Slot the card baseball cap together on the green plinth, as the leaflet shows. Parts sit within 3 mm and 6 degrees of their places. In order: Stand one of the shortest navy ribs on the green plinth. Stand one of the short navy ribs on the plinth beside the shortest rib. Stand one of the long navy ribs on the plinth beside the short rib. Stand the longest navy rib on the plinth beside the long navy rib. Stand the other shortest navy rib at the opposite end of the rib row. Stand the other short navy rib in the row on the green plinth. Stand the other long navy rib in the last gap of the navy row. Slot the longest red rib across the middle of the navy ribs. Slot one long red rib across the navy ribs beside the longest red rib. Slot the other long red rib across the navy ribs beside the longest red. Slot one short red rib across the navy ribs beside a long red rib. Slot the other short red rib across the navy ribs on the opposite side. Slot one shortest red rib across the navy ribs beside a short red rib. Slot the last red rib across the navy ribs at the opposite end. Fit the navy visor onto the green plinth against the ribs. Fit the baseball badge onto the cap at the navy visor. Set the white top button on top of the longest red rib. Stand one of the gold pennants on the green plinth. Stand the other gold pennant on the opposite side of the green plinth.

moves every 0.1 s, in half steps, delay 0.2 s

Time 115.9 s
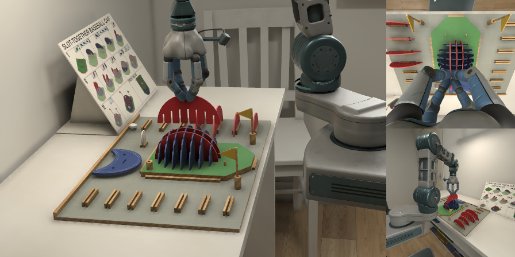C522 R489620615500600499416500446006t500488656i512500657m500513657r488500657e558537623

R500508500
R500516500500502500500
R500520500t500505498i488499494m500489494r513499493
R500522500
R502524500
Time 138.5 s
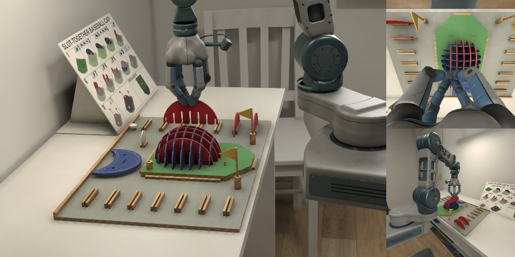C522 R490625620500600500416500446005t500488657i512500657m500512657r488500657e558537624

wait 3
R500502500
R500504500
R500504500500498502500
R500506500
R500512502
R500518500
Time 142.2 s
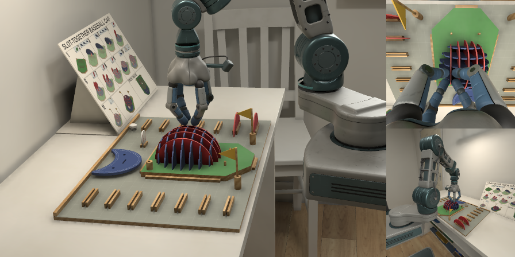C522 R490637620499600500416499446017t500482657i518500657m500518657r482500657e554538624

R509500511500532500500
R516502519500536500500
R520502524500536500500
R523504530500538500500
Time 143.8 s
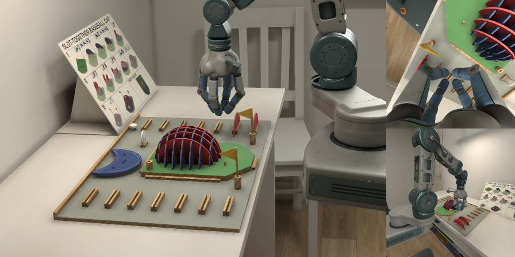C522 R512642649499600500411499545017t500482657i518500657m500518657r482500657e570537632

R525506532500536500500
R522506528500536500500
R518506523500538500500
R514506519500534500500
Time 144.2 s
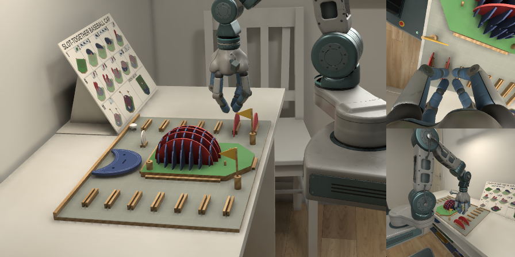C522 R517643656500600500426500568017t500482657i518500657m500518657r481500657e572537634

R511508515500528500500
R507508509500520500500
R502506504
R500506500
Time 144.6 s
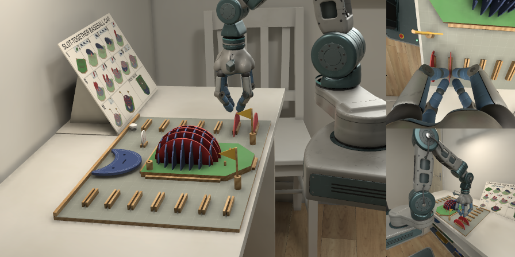C522 R520645660500600500444500583017t500482657i518500657m500518657r481500657e573537634

hold
hold
hold
R500508500
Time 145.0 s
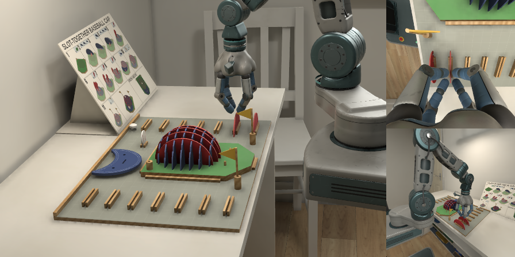C522 R520646660500600500446500584017t500482657i518500657m500518657r482500657e572537635

R500516500
R500520500
R500518500
R500510500
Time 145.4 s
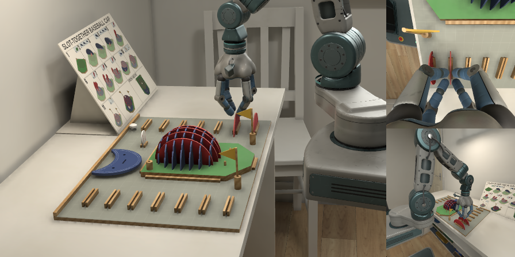C522 R520648660500600500446500584017t500482657i518500657m500518657r482500657e570537635

hold
hold
Rt500504500i495500500m500495500r504500500
hold
Rt500504500i495500500m500495500r504500500
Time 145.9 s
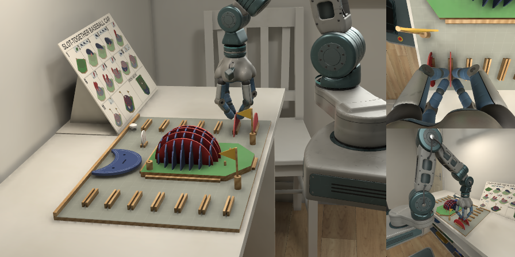C522 R520650660500600500446500584016t500483657i517500657m500518657r482500657e569538636

Rt500504500i495500500m500495500r504500500
Rt500499500i499500500m500495500r505500500
Rt500501499i497500498m500497498r503500499
Rt500505497i492500495m500493495r506500496
Rt500508496i488500493m500489493r510500493
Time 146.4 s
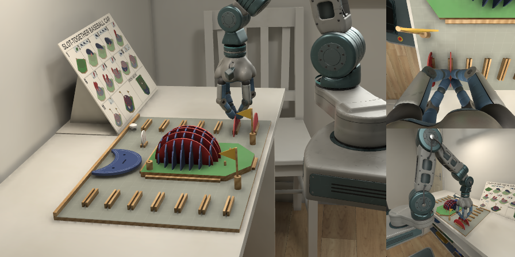C522 R520650660500600500446500584008t500485658i514500658m500513659r486500658e570538636

R500498500t500508496m500488493r511500493
R500492500m500489494
R500484500r510500495
R500478500
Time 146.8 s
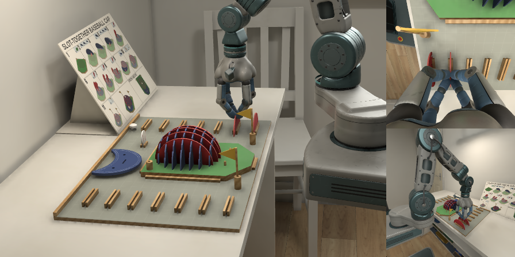C522 R520649660500600500446500584005t500487656i512500657m500512657r487500656e570537636

R498474496500494500500
R495470490500486498500
R488466481500476498500
R481464467500468500500
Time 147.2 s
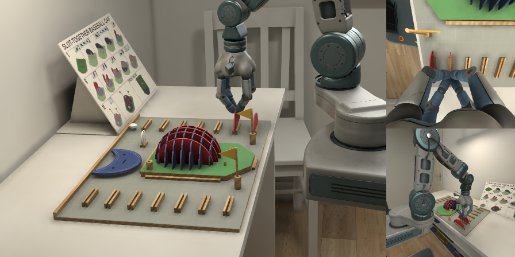C522 R520644660500600500443500582005t500487656i512500657m500512657r487500656e573537634

R474466456500464500500
R469468446500464500500
R467470439500464500500
R465472437500462500500
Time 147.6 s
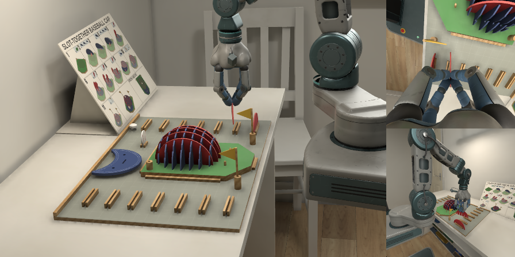C522 R516637652500600500425500567005t500487656i512500657m500512657r487500656e575536630

R464474435500462500500
R462476435500464500500
R462478433500464500500
R462480433498462500500
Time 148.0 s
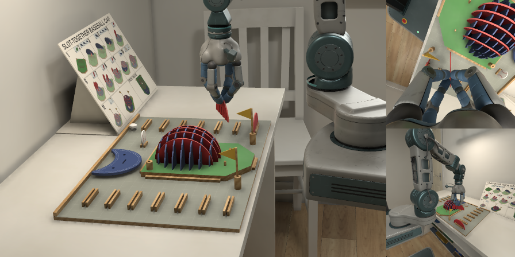C522 R508631638500600500410500543005t500487656i512500657m500512657r487500656e573536627

R462484433498462500500
R462484435500464500500
R462486433500464500500
R462488433500464500500
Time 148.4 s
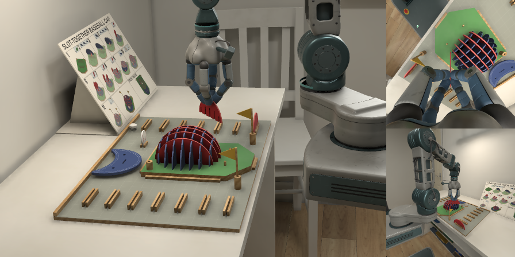C522 R500627624500600500401500517005t500487656i512500657m500512657r487500656e567536625

R462492433500464500500
R462494433498462500500
R465500437498462500500
R467508445500464500500
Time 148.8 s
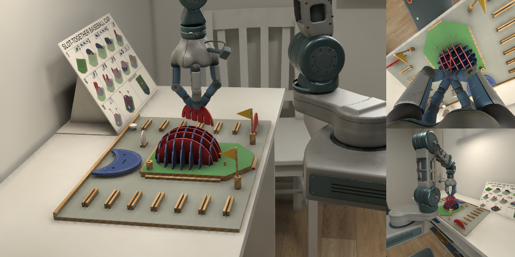C522 R492624609500600500401500489005t500487656i512500657m500512657r487500656e558536621

R474516454500464500500
R479522464500464500500
R486524475498466500500
R491526485498472502500
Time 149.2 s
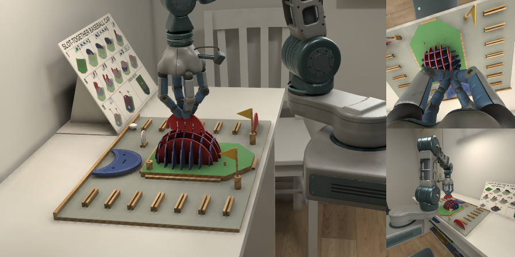C522 R486627598500600500407501462005t500487656i512500657m500512657r487500656e550537616

R496524494500482502500e490506503
R500518498500492500500
R500510500
hold
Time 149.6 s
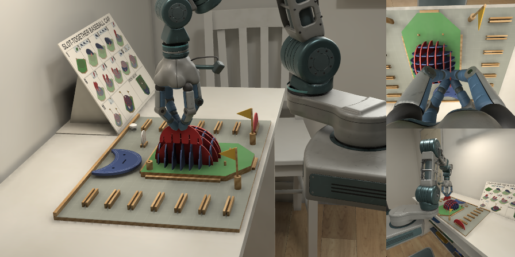C522 R484632595500600500416500446005t500487656i512500657m500512657r487500656e547539616

hold
hold
hold
hold
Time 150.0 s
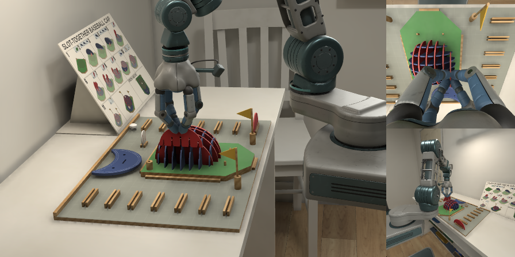C522 R484633595500600500416500446005t500487656i512500657m500512657r487500656e547539616

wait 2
R502502500
R502508500500498500500i490499495r510499495
R500514500
R500518500
R500518500
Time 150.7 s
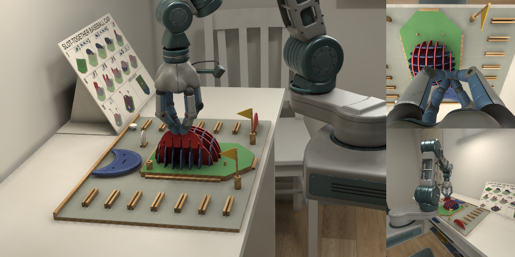C522 R484634594500600500416500445005t500487656i512500657m500512657r487500656e546539616

R500518500
R500518500
R500518500
R500516498i490499495r510499495
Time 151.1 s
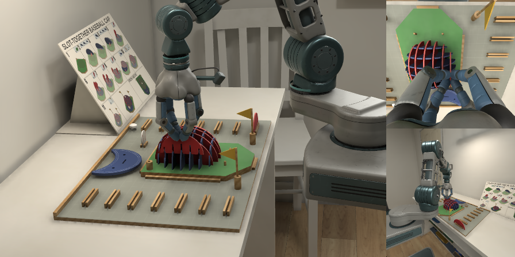C522 R484638594500600500416500445005t500487656i512500657m500512657r487500656e545540615

R500510498i490499495r510499495
R500504498i490499495r510499495
Ri490499495r510499495
R500500500i490499495r510499495
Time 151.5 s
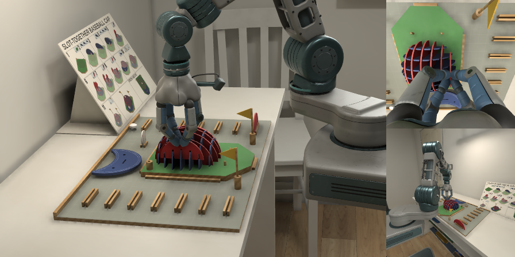C522 R484641594500600500416500445005t500487656i512500657m500512657r487500656e543540615

Ri490499495r510499495
Rt500505498i492499496m500492496r508499496
Rt500502499i497500499m500497499r503500499
Rt500499500i501500500m500501500r499500500
Rt500497500i503500500m500503500r497500500
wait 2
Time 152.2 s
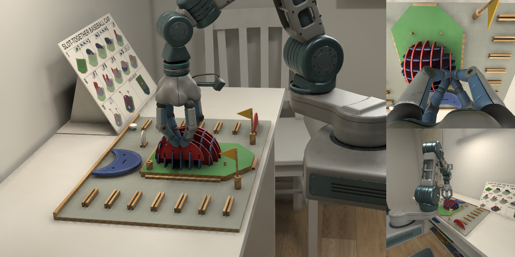C522 R484641594500600500416500445009t500486657i514500657m500514657r485500657e543540615

hold
Rt500501500i501500500m500501500
Rt500499500m500502500
Ri502500500
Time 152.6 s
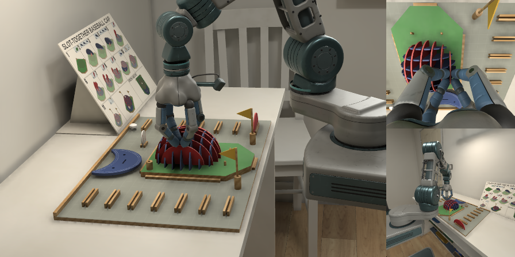C522 R484641594500600500416500445012t500484657i515500657m500515657r484500657e543540615

Rt500498501r499500501
hold
R500500500500502500500t500497501i503500501m500503501r497500501
R500494502500510500500t500498500m500503500
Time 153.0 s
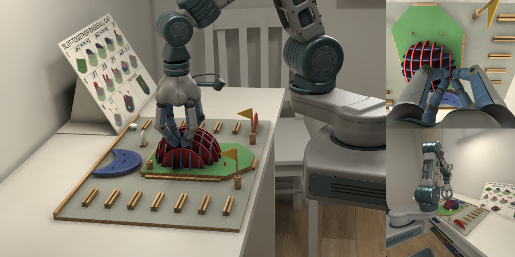C522 R484641594500600500416500445015t500483657i517500657m500517657r483500657e543540615

R502486504500520500500r498500500
R511476513500528500500i501500500m500501500
R520472524500534500500
R529474538500538500500
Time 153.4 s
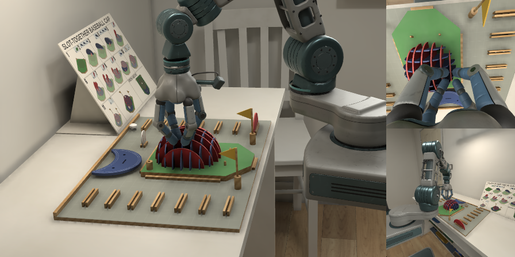C522 R485638595500600500410500457019t500481657i519500658m500519657r481500658e546539616

R538478549500538498500
R545482558500536500500
R552486566500536500500
R554490568500536498500
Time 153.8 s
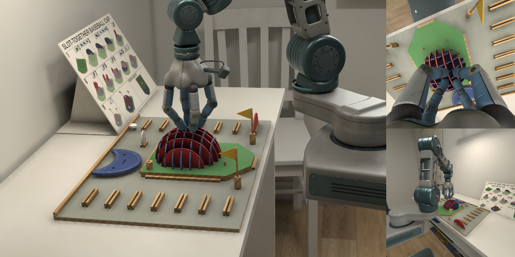C522 R493633605500600500401500484020t500481657i519500657m500520657r481500658e556537621

R554492568500538498500
R552496566500538500500
R554498566500536500500
R554500568500536498500
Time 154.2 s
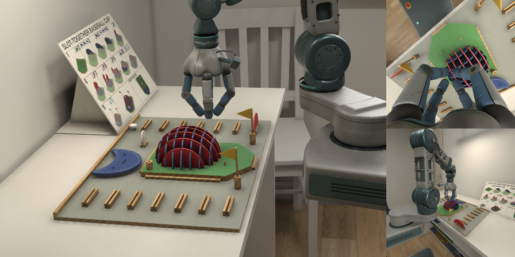C522 R504631620499600499401500512020t500481657i519500657m500520657r481500658e570536626

R552500568500536498500
R552502568502538500500
R552506568502538500500
R554510566500536498500
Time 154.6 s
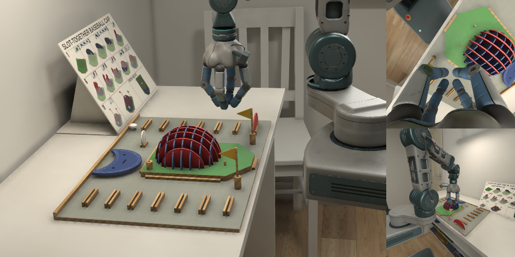C522 R515632635499600499408500539020t500481657i519500657m500520657r481500658e581536628

R552512564500536498500
R547518562502538500500
R543524557502538500500
R536530545502536500500e505500512
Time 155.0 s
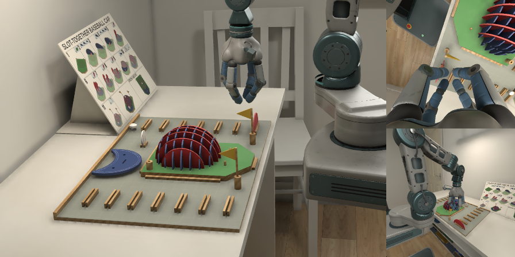C522 R526634649500600499422500563020t500481657i519500657m500520657r481500658e587536628

R529534534502536500500
R518534523500530500500
R507532511500524500500
R502526504502514500500
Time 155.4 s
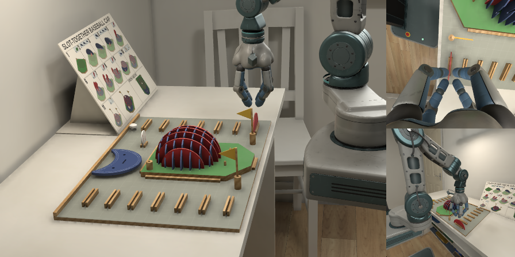C522 R533641657500600500441500581020t500481657i519500657m500520657r481500658e586536631

R502516502e495502510
R500508500500500500500
hold
hold
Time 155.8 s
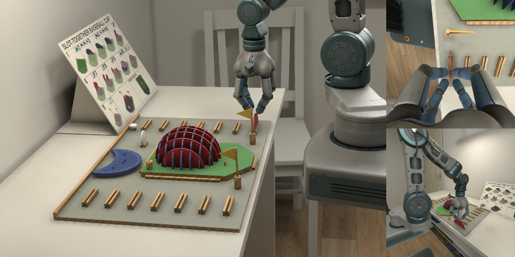C522 R533646658500600500446500584020t500481657i519500657m500520657r481500658e584536633

hold
R500508500
R500516500
R500520500
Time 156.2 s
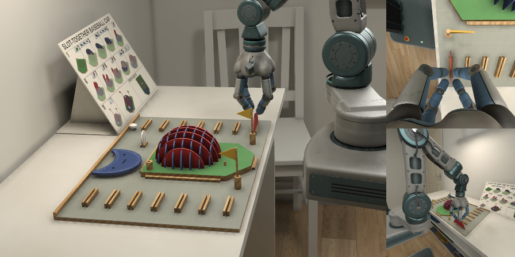C522 R533646658500600500446500584020t500481657i519500657m500520657r481500658e584536633

R500518500
Re499504508
hold
R502500500
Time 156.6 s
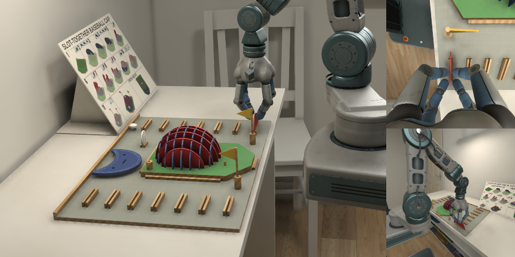C522 R533650658500600500446500584020t500481657i519500657m500520657r481500658e582537634

Rt500505500i495500500m500495500r505500500
hold
Rt500505500i495500500m500495500r505500500
Rt500505500i495500500m500495500r505500500
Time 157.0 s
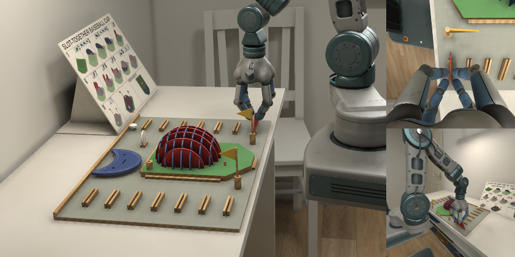C522 R533650658500600500446500584013t500484657i516500658m500517658r484500658e582537635

Rt500505500i495500500m500495500r505500500
Rt500501499i498500499m500498499r502500499
R500500500t500503497i494500496m500494496r506500496
Rt500506496i489500494m500490494r510500494
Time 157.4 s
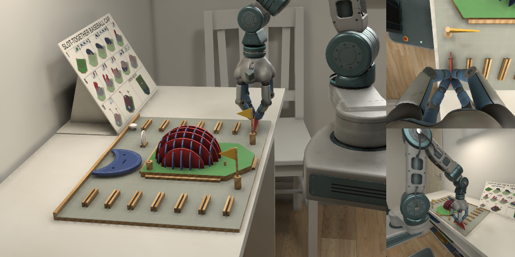C522 R533650658500600500446500584008t500487658i514500659m500514659r487500658e582537634

Rt500508496i487500493m500488493r512500493
R500494500i488500494
R500488500i489500494
R500484500
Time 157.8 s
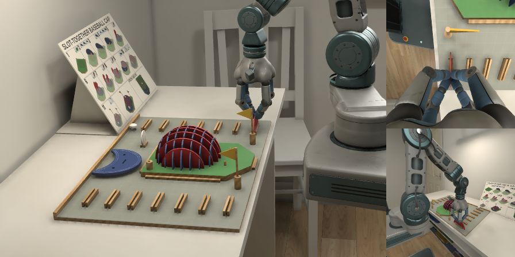C522 R533649658500600500446500584006t500488657i512500657m500513657r488500657e582537634

R500480500500498500500
R500476500500490500500
R500470498500480500500
R496462498500472500500
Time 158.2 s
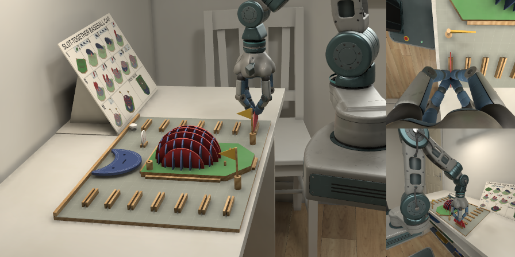C522 R533645658500600500443500582005t500488657i512500657m500513657r488500657e585536633

R496454496500466500500
R491448493500462500500
R485444489500462498500
R479448486500464498500
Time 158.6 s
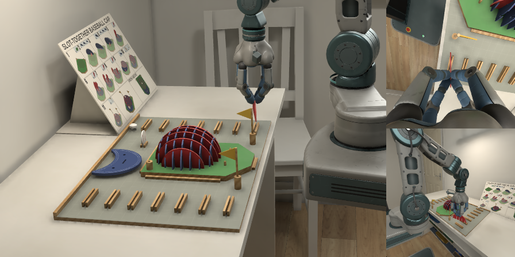C522 R532635657499600500425499566005t500488657i512500657m500513657r488500657e591536631

R474456482500464500500
R470466476500464500500
R464474473500464500500
R457482469500464500500
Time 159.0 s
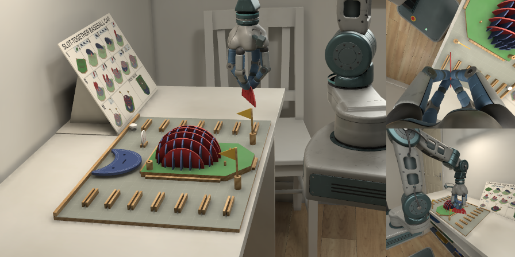C522 R527625653500600500410499543005t500488657i512500657m500513657r488500657e591536630

R453490466500462500500
R448502460500462498500
R444510459500464500500
R442514459500464500500
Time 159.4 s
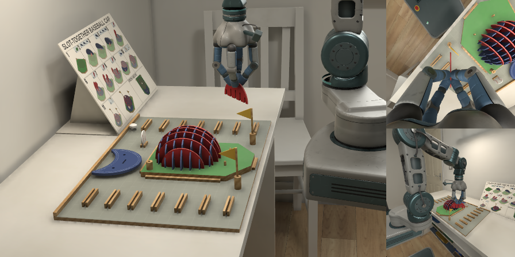C522 R517623645500600500401500516005t500488657i512500657m500513657r488500657e584536630

R444516459500464500500
R444518459500462502500
R448518460498462502500
R453516464498464500500
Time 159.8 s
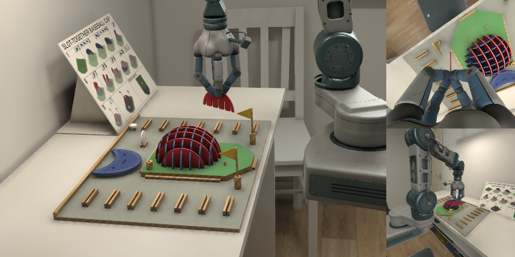C522 R505627636500600501401500489005t500488657i512500657m500513657r488500657e572537630

R457516467500464500500
R462514473500464502500
R468512477500464502500
R476510482500470500500
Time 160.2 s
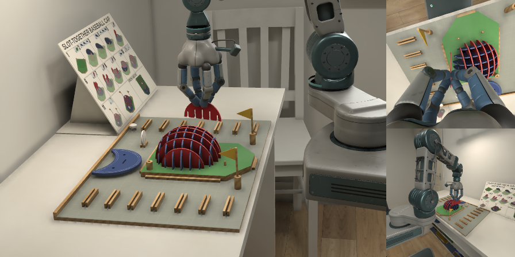C522 R495630629500600500408500462005t500488657i512500657m500513657r488500657e562538628

R481508486500476500500
R487506491500486502500
R494508497
hold
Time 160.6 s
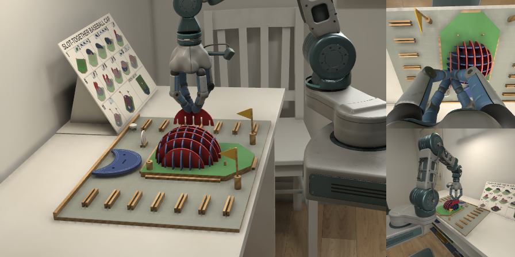C522 R491632625500600500416500446005t500488657i512500657m500513657r488500657e558539627

hold
R502500500
hold
hold
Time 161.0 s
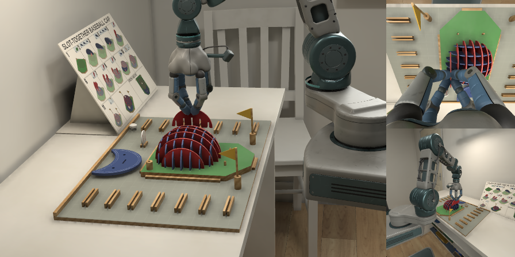C522 R491633625499600500416500446005t500488657i512500657m500513657r488500657e557539627

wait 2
R500502500
hold
R500504500
R502506500498500498500
R502512500
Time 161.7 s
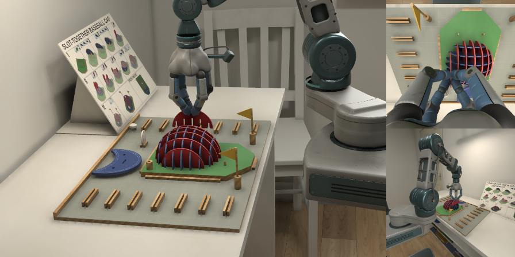C522 R491633625499600500416500446005t500488657i512500657m500513657r488500657e557539627

R500516500
R500518500
R500520500i488499494m500490495r510499495
R500520500
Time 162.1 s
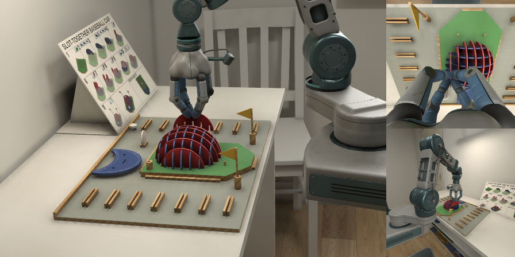C522 R491636625500600499416500446005t500488657i512500657m500513657r488500657e556539627

R500518500
R500514500
R500510502
hold
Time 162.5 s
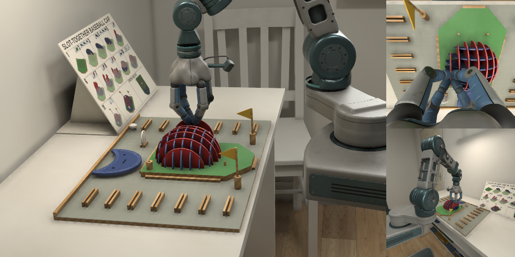C522 R491640625500600499416500446006t500488657i512500657m500513657r488500657e554540627

hold
R500500500
hold
Rt500505497i491499495m500492496r508499496
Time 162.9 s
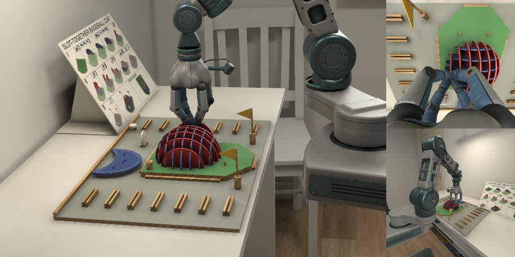C522 R491641625500600499416500446006t500488657i512500657m500513657r488500657e554540627

Rt500502500i497500499m500497499r503500499
Rt500499500i501500500m500501500r499500500
Rt500497500i503500500m500503500r497500500
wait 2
Rt500499500i501500500m500501500r499500500
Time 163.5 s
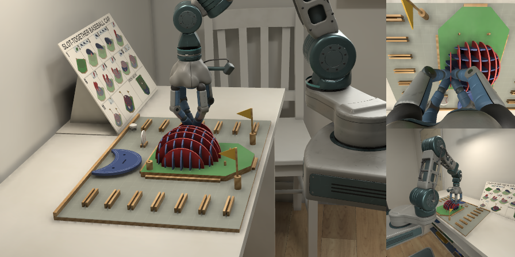C522 R491641625500600499416500446010t500486657i515500657m500515657r486500657e554540627

hold
Rt500499500i501500500m500501500r499500500
Rt500499500i501500500r498500500
Ri501500500
